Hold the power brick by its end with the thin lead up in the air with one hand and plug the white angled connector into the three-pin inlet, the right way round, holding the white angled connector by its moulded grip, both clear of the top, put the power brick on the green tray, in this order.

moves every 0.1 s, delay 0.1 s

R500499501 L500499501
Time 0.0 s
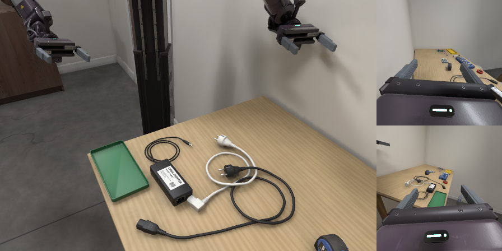C538 R410590442570507429432473431110e328521520 L590576433521507402402499479110e530514439

R500502501 L500502501
R500509501e500509500 L500508501e500508500
R500516501e500518500 L500516502e500517500
R500522501e500523499 L500522501e500522500
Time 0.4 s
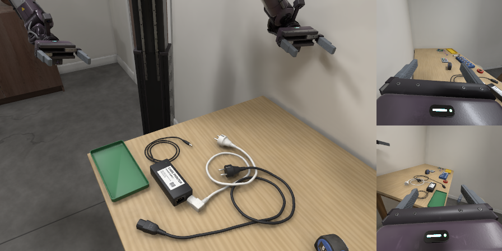C538 R410593442570507429432473431110e328523520 L590579433521507402402499479110e530516439

R500525501e502525499 L500526501e501523501
R500522501e501523499 L500522501e501521501
R500520502e500521500 L500520501e500520500
R500520502e500521500 L500519501e499520499
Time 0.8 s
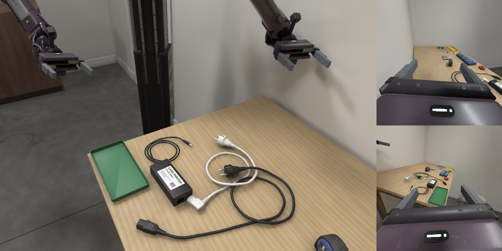C538 R410603442570507429432473431110e328533519 L590590433521507402402499479110e531526439

R500519501e500520500 L500519501e499520499
R500515500e499517500 L500515501e498517499
R500508501e498510500 L500507501e497511498
hold
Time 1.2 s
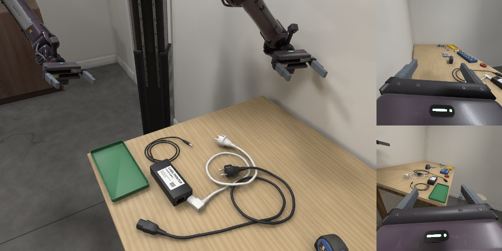C538 R410611442570507429432473431110e328543520 L590598433521507402402499479110e530536439

hold
hold
hold
R506501496501501500470 L497505491503500502460
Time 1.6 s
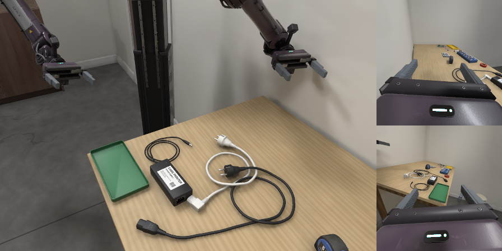C538 R410611442570507429432473431110e327543520 L590597433521507402402499479110e530536439

R513503491503501500500 L495511480506500504460
R520505485504502501500 L492517467509499507460
R525507481506503501500 L489521459511499509500
R527507480507504501500 L487522456512499509500
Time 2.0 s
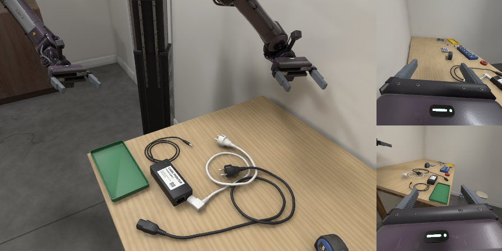C538 R417613437568511427431476432103e329546518 L587603422520519404403493478109e524533437

R527506481506503502500 L485521457513499509460
R527507482506503502500 L483520459513498508462
R527507481507503501500 L480520459512497507500
R527507480507503501500 L477519460512497506500
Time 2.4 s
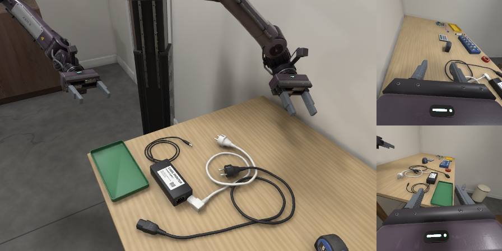C538 R431617427563521426427483433080e336557512 L579614400518541411405484473050e510526434

R527507480506504501500 L474518462512496506500
R527507481506504501500 L472518464512496505500e483483499
R527507482506503501500 L471517465512496504500e475494502
R526507482506503501500 L467517467511495503500e468501504
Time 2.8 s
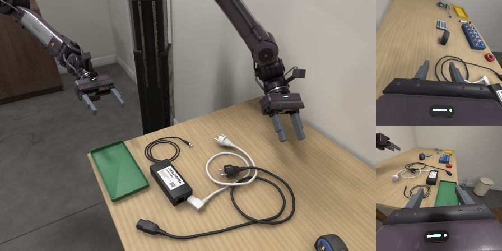C538 R443620417559528424424488436080e344566505 L567623382519558421408482465050e501520434

R525509482507503502500 L465516470510494502500e465508507
R525509482506503501500 L463515472509493502500e471505507
R524509483505503501500 L461514473509493501500e484498504
R524511484506503501500 L461514477509492501500e488499503
